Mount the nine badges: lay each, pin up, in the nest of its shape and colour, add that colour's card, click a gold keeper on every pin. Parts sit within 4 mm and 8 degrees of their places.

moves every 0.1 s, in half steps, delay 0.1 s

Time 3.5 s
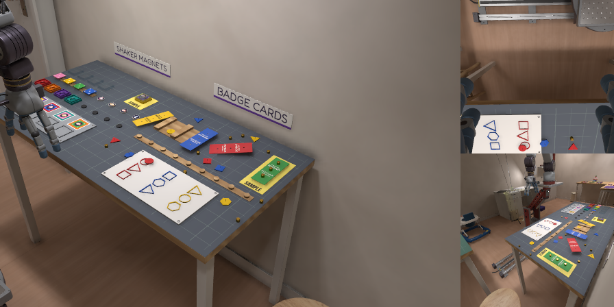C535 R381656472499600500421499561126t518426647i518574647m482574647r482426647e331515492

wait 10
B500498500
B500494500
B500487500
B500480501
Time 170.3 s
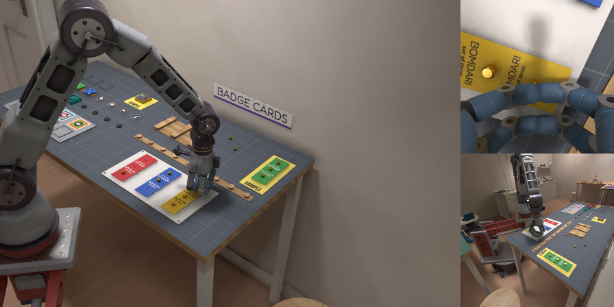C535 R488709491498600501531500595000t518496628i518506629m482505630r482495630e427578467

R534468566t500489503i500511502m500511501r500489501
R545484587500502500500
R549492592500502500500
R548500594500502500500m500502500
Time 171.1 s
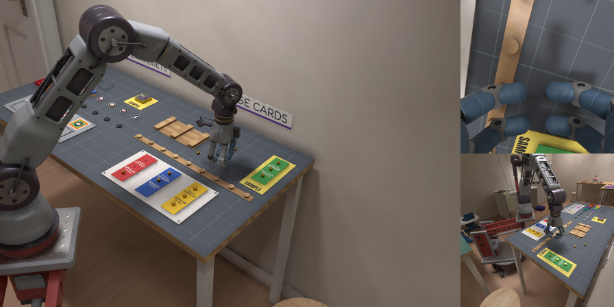C535 R504702522499600500534501594016t518484631i518516631m482516631r482484631e436588483

R547518591501502498500
R542522583
R537528573501502498500
R530526554
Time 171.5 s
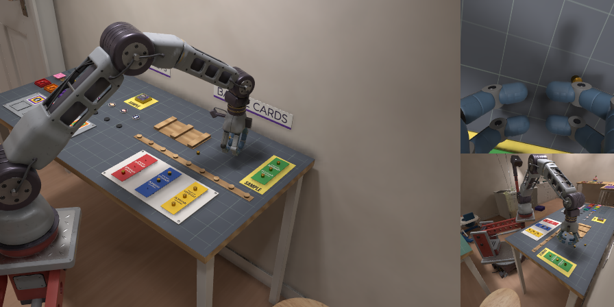C535 R514706541499600500536501593016t518484631i518516631m482516631r482484631e443602494

R522524537
R512514519
hold
hold
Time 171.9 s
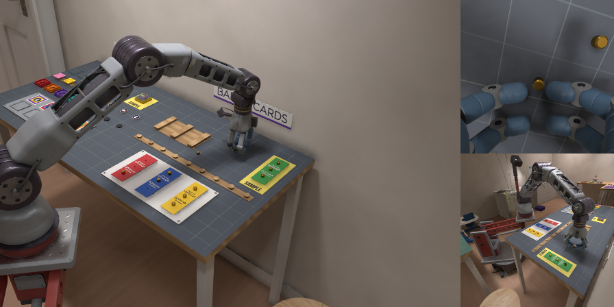C535 R519711550500600500536500593016t518484631i518516631m482516631r482484631e447611499

hold
R500506500499502502500
R500512500
R500518500
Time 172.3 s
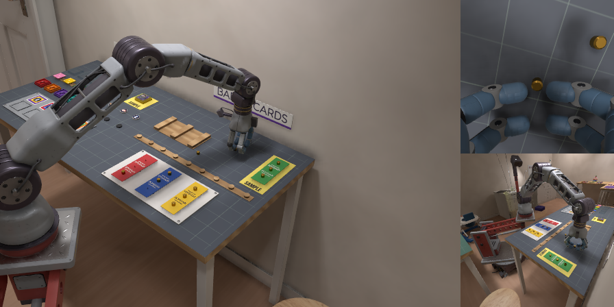C535 R519711550500600500537500593016t518484631i518516631m482516631r482484631e448611500

R500516500t500503500i500498500m500498500r500502500
R500512500t500506500i500495500m500495500r500505500
R500506500
Rt500504500i500495500m500495500r500505500
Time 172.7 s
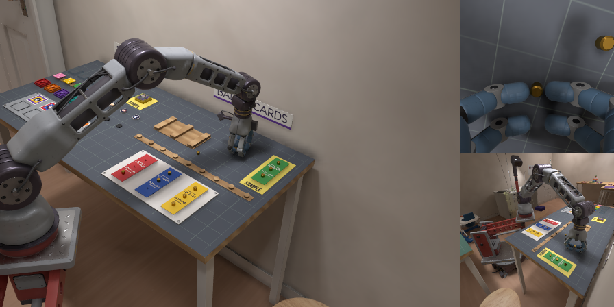C535 R519714550499600499537501593012t518487631i518514631m482514631r482486631e448613500

Rt500498499i500501500m500495500r500505500
Rm500495500r500505500
Rm500495500r500505500
Rt500503499i500496498m500498498r500502498
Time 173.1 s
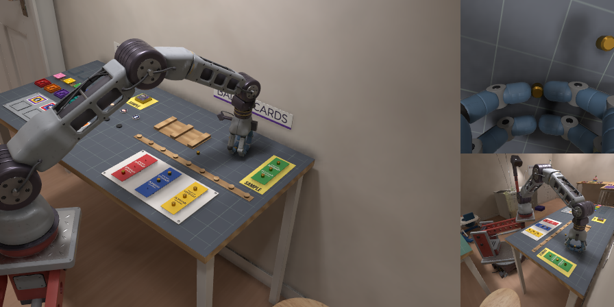C535 R519714550499600500537501593011t518487631i518514631m482508631r482492631e448613500

Rt500507497i500490495m500494495r500506495
R500498500t500509495i500486492m500489492r500511492
R500490500t500509495i500486493m500489493r500511493
R498480499
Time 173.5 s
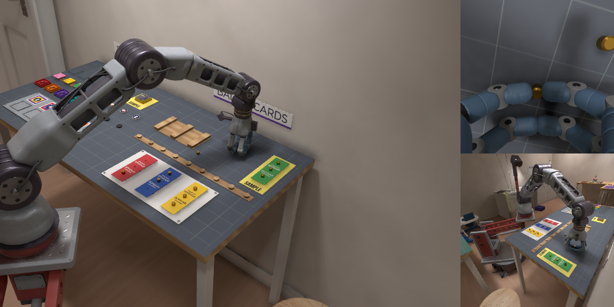C535 R519714550499600499537501593007t518489630i518512630m482506629r482494629e448613500

R484472492
R465468485
R439466473
R416472464500498500500
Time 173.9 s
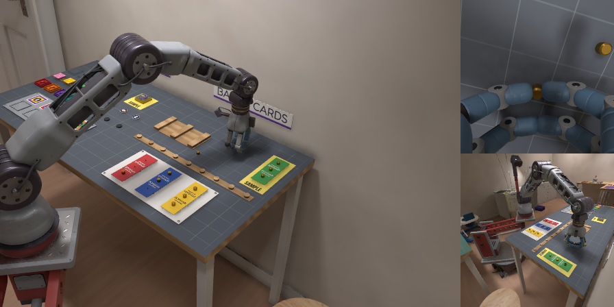C535 R515709548499600500537501593006t518489630i518512630m482506629r482494629e445607498

R403480458
R399488458500498500500
R399494458500498500500
R399496458499496502500
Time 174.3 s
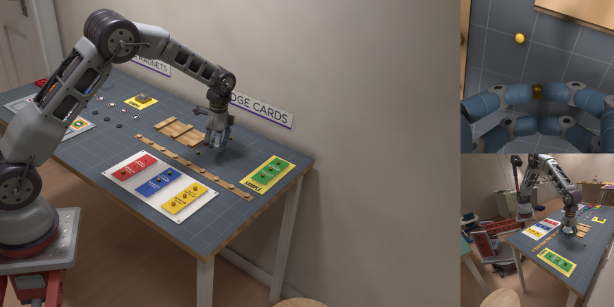C535 R496704540500600500536500593006t518489630i518512630m482506629r482494629e432590492

R399498458
R400498456
R399500458500498500500
R399500458
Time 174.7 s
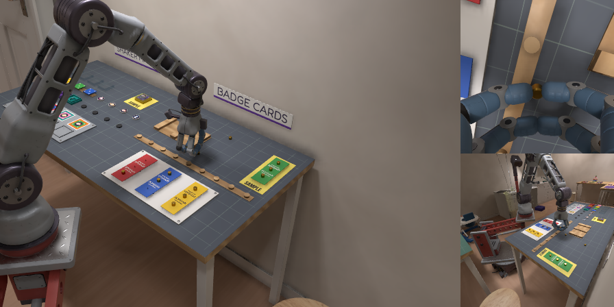C535 R475704531500600500534500594006t518489630i518512630m482506629r482494629e420579485

R399500458501498503500
R402502457501498503500
R407506461
R415508466500498500500
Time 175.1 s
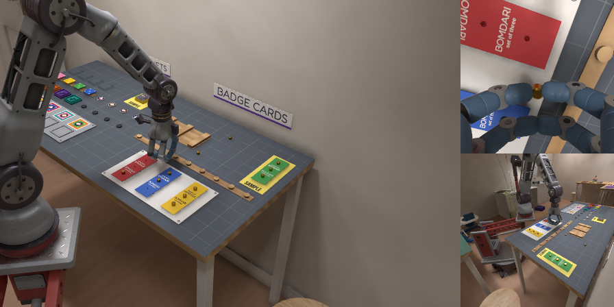C535 R454704522500600500533500594006t518489630i518512630m482506629r482494629e407571478

R434510473
R453510480499498502500
R476508490
hold
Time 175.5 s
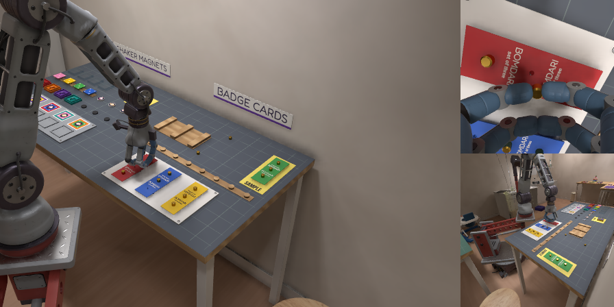C535 R439706516500600500532500595006t518489630i518512630m482506629r482494629e399568474

R500500500
hold
R500502500
R497510501499500497500
R494518501499500494500
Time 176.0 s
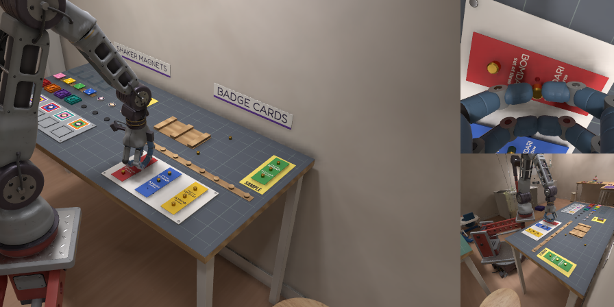C535 R438706515500600500531500595006t518489630i518512630m482506629r482494629e399567474

R494518501
R498514499499500497500t500506497i500489494m500492495r500509495
R498510499t500502499i500496498m500497498r500503498
R500508500t500499500i500500501m500501500r500499500
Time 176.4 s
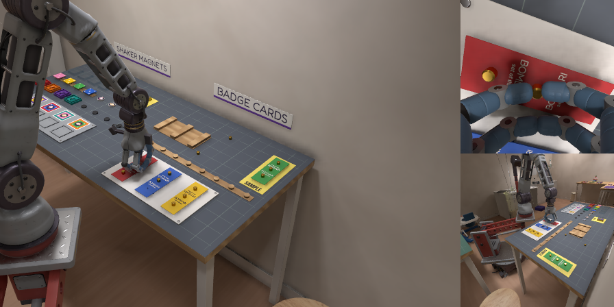C535 R438710515502600499531500595006t518489630i518512630m482506629r482494629e400568476

Ri500501500
Rt500499500m500501500r500499500
Rt500499500i500501500m500501500r500499500
Rt500497500i500503500m500503500r500497500
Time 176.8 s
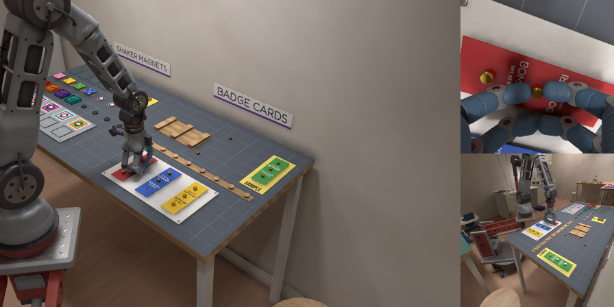C535 R438710515503600499531500595010t518488630i518513631m482507629r482493629e401569477

Rt500497500
hold
R500494500501500503500t500501500i500500499m500504501r500496501
R503488499501500506500t501504500i500497499m500499501r500501501
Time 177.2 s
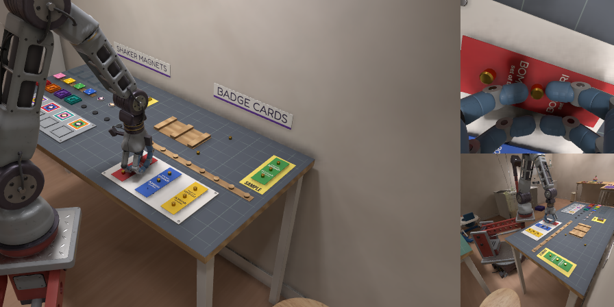C535 R438711515503600499531500595015t518485630i518516631m482510629r482490629e401569477

R503484499t501506501i500495500m500496501r500504501
R500486500t500505500
Rt500504500i500495500m500495500r500505500
Rt500504500i500495500m500496500r500504500
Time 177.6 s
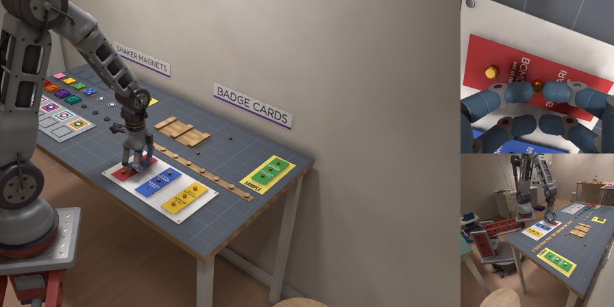C535 R438708515500600500531500595006t519490631i518512631m482508631r482492631e400568475

R500504500t500504500i500495500
R500508500t500504500i500495500
R500514500t500502498i500495497m500494496r500506496
R500520500t500510493i500484489m500481487r500519487
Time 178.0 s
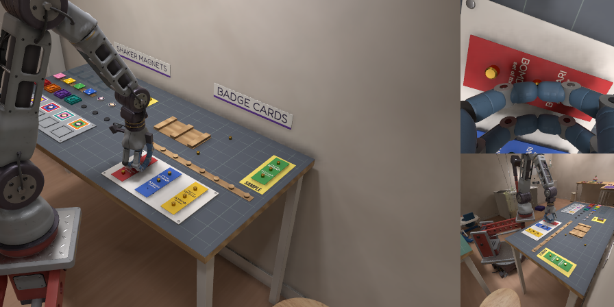C535 R438708515500600500531500595000t518494630i518507630m482506632r482493632e400568475

R500526500t500517487i500474479m500471475r500529475
R500530500t500520484i500470474m500467468r500533468
Rt500519486i500470476m500468469
Rt500518488i500470478r500532469
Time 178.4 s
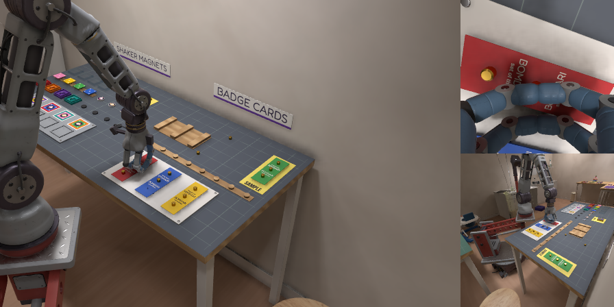C535 R438710516499600501531500595000t519496626i518507626m482505630r482495630e401569476

hold
hold
R498516496
R498504496497500498500m500469470
R499484497t500512493i500478486m500476480r500524480
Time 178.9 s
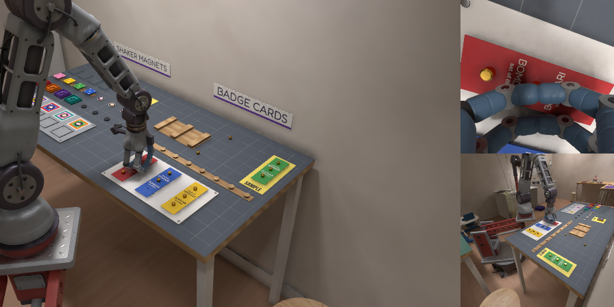C535 R438709516499600501531500595000t519496626i518506627m482505630r482495630e401569476

R508466503t500499499i500495497m500495494r500506493
R536460522t500489502i500509502m500509500r500491500
R567470544t500489502i500511502m500511501r500489500
R584484558
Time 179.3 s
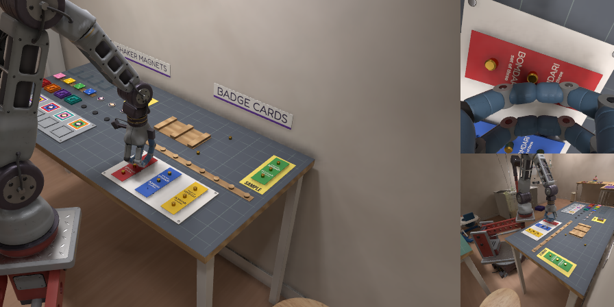C535 R441704517500600499531501595000t519492629i518506628m482506629r482494629e399568474

R589494561500502500500r500495501
R590500559
R590500559
R589500561
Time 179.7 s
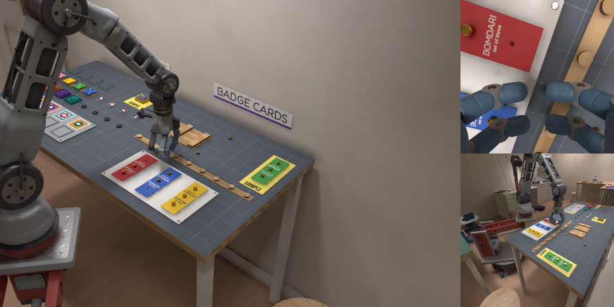C535 R459702530499600499532501595016t519484631i518516631m482515631r482485630e410574482

R589500561
R590502559
R590504559
R589508561501502498500
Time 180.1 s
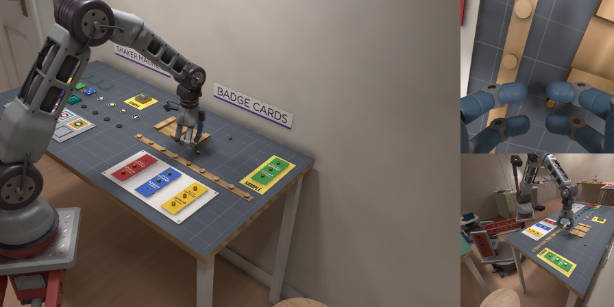C535 R478702542499600499532501595016t519484631i518516631m482515631r482485630e422583491

R589510561
R589514558
R587518557
R581522555
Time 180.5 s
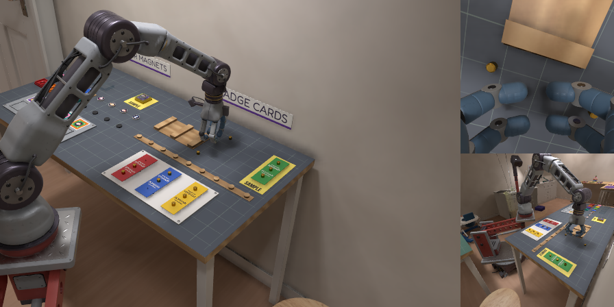C535 R497704555499600499533501594016t519484631i518516631m482515631r482485630e434597500

R572524550
R557522538
R540520527
R522512514
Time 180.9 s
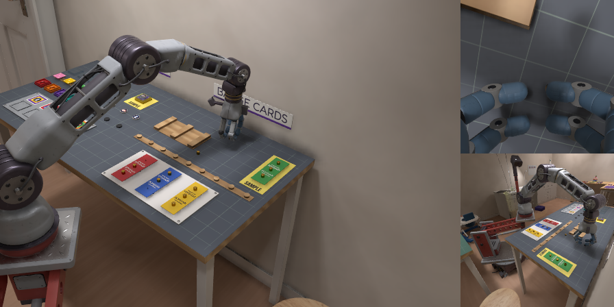C535 R512709565499600499533501594016t519484631i518516631m482515631r482485630e444615508

hold
hold
hold
R499506502502506501500
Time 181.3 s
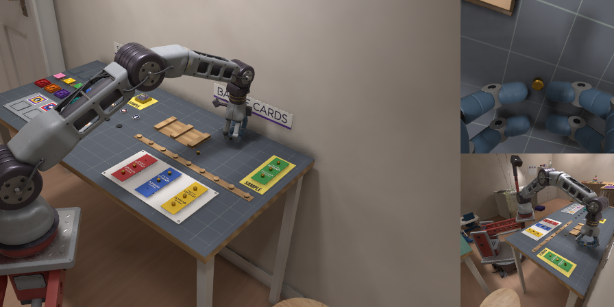C535 R515710567500600499533501594016t519484631i518516631m482516631r482485630e446619509

R499512502502512501500
R500516500
R501516498t500503500i500498500m500498500r500501500
R500512500t500506500i500495500m500495500r500505500
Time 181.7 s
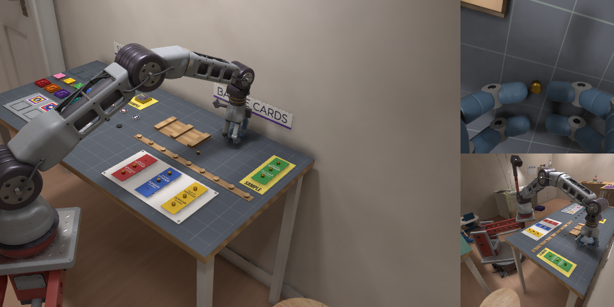C535 R514712567499600500538500593016t519484631i518516631m482516631r482485630e446619509

R500506500m500495500
Rt500504500i500495500m500495500r500505500
Rt500498500i500500499m500495500r500505500
Rm500495500
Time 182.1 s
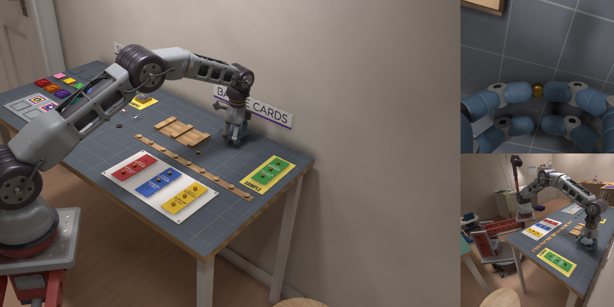C535 R514714567499600500538500593008t519489631i518513631m482511631r482489630e447620509

Ri500500499m500495499r500505500
Rt500502499i500497499m500498499r500502499
Rt500506497i500492497m500494496r500506496
R500498500t500509495i500487493m500489492r500511492
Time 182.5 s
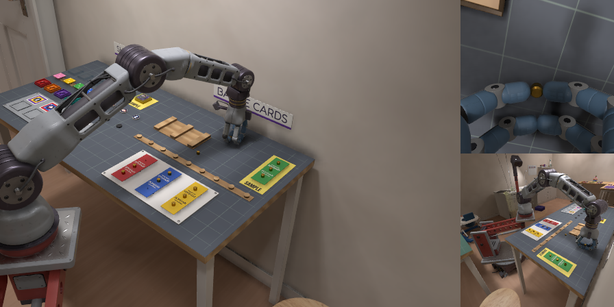C535 R515714567499600500538500593010t519487631i518513630m482507631r482493631e447620509

R500490500t500509495i500487493m500488492r500512492
R497480498i500487493
R483470489t500509495r500511494
R463464477
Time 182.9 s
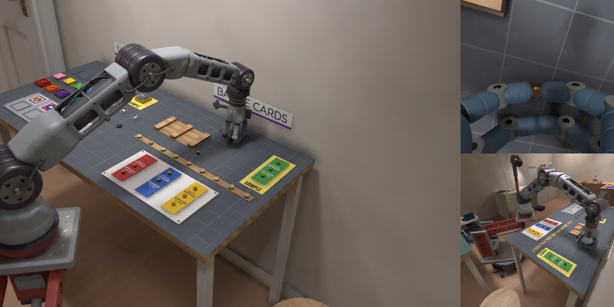C535 R514712567499600500538500593006t519489630i518511630m482505629r482494629e446619509

R436466462
R414474449500498500500
R404482442500496500500
R403488440
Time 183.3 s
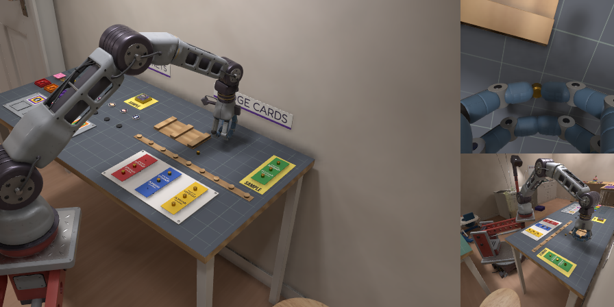C535 R502706560500600501537500593006t519489630i518511630m482505629r482495629e437602503

R402494438499496502500
R402498438
R401500440499498502500
R401500440499498502500
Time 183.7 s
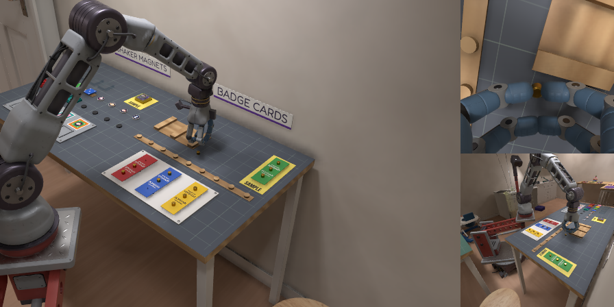C535 R482704547500600501535499594006t519489630i518511630m482505629r482495629e425586494

R402500438497496501500
R403502440
R407506444499498502500
R416510450500498500500
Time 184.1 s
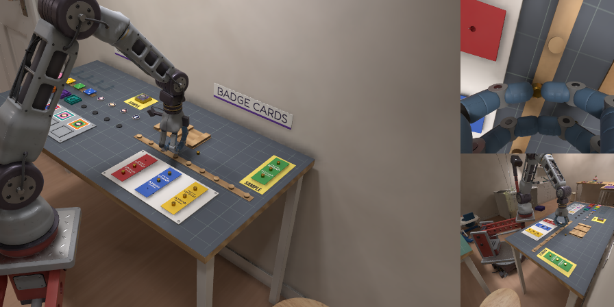C535 R461704534500600500533500594006t519489630i518511630m482505629r482495629e412576485

R434512459500498500500
R454510471499498502500
R476506485
hold
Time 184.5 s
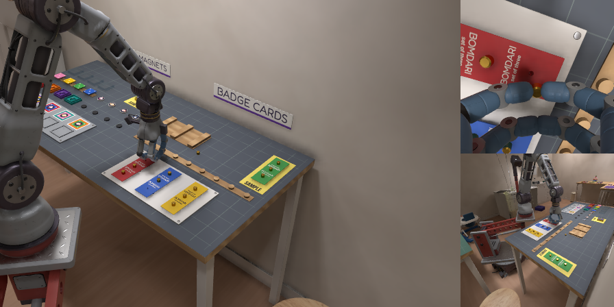C535 R447706525500600500532500595006t519489630i518511630m482505629r482495629e404571480

hold
hold
R497510501503500499500
R493516503507500497500
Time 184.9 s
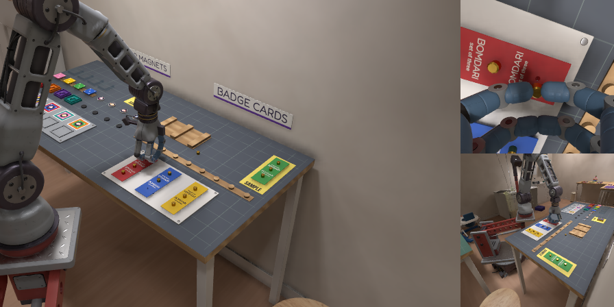C535 R446706524500600500532500595006t519489630i518511630m482505629r482495629e404571480

R496518502
R499514502t500506497i500489494m500491495r500508495
R500512500t500502499i500496499m500497499r500503499
R500506500t500499500i500501500m500500501r500500501
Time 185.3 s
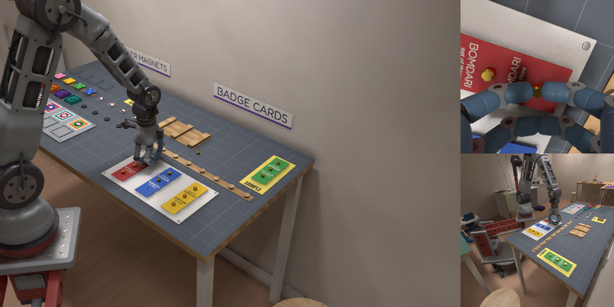C535 R445709525501600503532497595006t519489630i518511630m482505629r482495629e405571481

R500504500m500501500r500499500
Rt500499500
Rt500499500i500501500m500501499r500499499
Rt500497500i500503500m500503499r500498499
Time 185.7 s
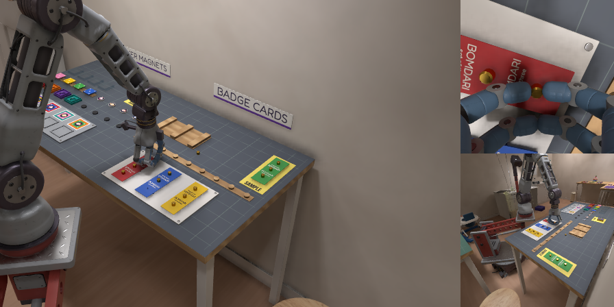C535 R445710525501600503532497595010t519487630i518513630m482507630r482493630e405572481

Rt500496500i500504500r500497500
Rt500497500i500503500
R500496500497500501500t500501500i500501500m500505501r500495501
R501488498494500501500t500503500m500501501r500499501
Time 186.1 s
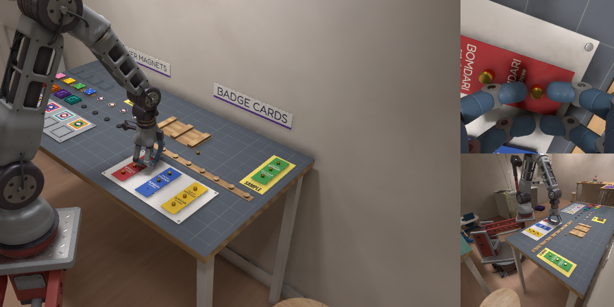C535 R445710525501600502532497595017t519484630i518516630m482510629r482490629e405572481

R503486499496500502500t500506500i500496500m500496501r500504501
R500488500t500506500i500495500m500496501r500504501
R499492502499500502500t500505500i500495500m500495500r500505500
R500498500t500504500i500495500m500495500r500505500
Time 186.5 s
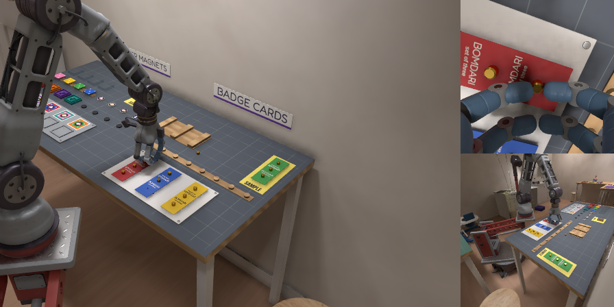C535 R445708524500600500532500595007t519490631i518513630m482508631r482492631e405571481

R502504501t500504500i500495500
R500506500t500504500i500495500
R500510500i500495500
R500516500t500500499i500498499m500495497r500505497
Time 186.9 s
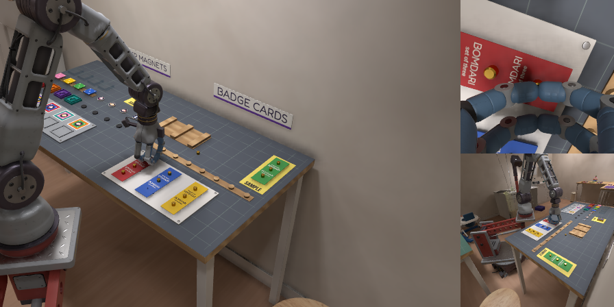C535 R445708525499600500532500595000t519495630i518508630m482506632r482494632e405571481

R500524500t500509494i500484490m500482487r500519487
R498530499t500517487i500474479m500471474r500529474
R498530499t500520485i500470474m500467467r500533467
Ri500471476
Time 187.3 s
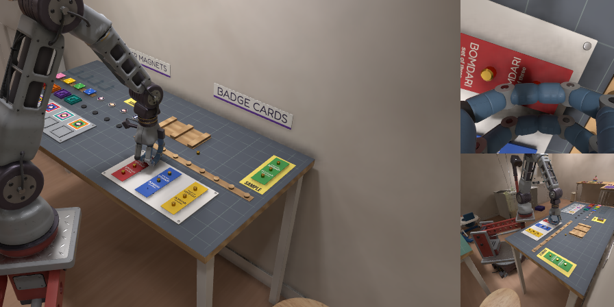C535 R445710525499600501532500595000t519496626i518507626m482505630r482495630e406572482

Rt500519488i500471478m500468469r500532469
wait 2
R499518497
R499510497
R499492497t500515491i500475483m500473475r500527475
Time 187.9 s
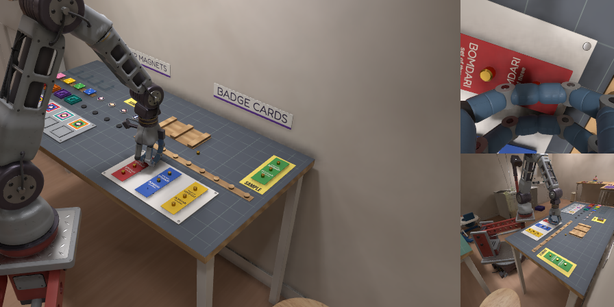C535 R445710525498600501532500595000t519496626i518507627m482505630r482495630e406572482

R503470499t500502498i500489494m500488489r500512489
R529460511t500490502i500505501m500506499r500494499
R562466525499502497500t500488503i500510502m500511501r500489501
R589482535498504499500
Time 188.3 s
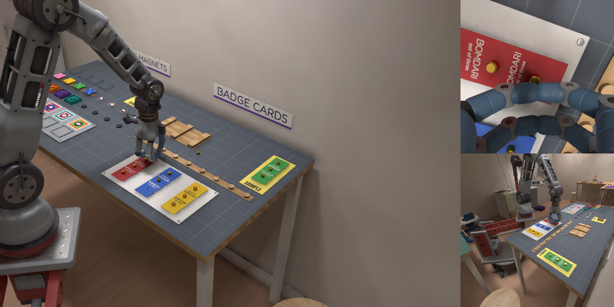C535 R447704525499600500532500595000t519494628i518506628m482506629r482494629e404571480

R597490537500506500500r500493501
R600502539500506500500
R599510538
R593520537501504498500m500501500
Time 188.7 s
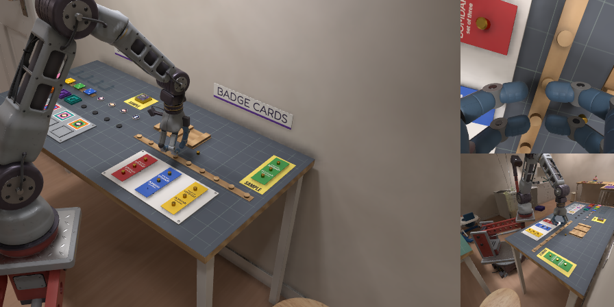C535 R467702533499600500535501594015t519484631i518516630m482515631r482485631e415577485

R581528532501504498500
R562532525501504498500
R543530518
R525520509
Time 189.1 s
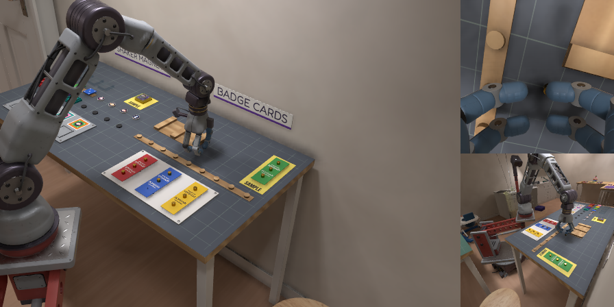C535 R484708540499600500537501593016t519484631i518516630m482516631r482484630e427586492

R510510504500500500500
hold
hold
R499506502500502500500
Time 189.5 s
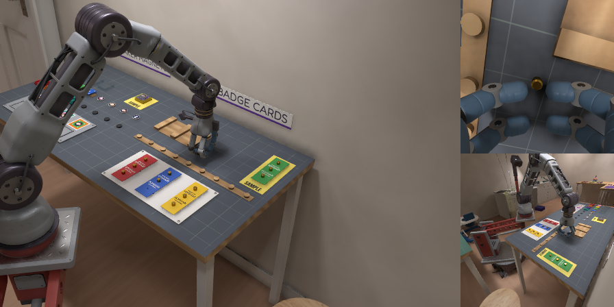C535 R487710541499600500538500593016t519484631i518516630m482516631r482484630e430589493

R499514502500504500500
R499518502
R498516499t500502500i500498500m500498500r500502500
R500512500t500505500i500495500m500495500r500505500
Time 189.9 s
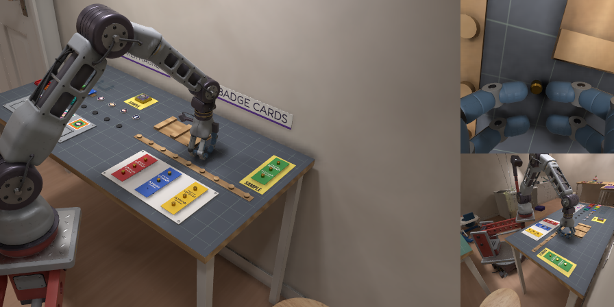C535 R487712541499600500539500592016t519484631i518516630m482516631r482484630e430590494

Rm500495500
R500502500t500504500i500495500m500495500r500505500
Rt500499500i500501500m500495500r500505500
Rm500495499r500505500
